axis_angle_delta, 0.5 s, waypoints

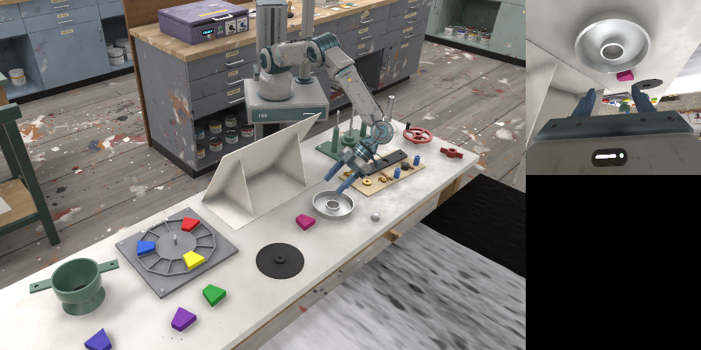R 697 123 101, 23 -68 -69, 95 32 0, 66. Base. Camera 1821 -207 952, -81 7 -58, 9 100 0

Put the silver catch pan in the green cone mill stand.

position: 0.7 0.5 -3.0; rotation: 0.51 -0.69 0.51 0.3
base: 0.0 0.0 0.0
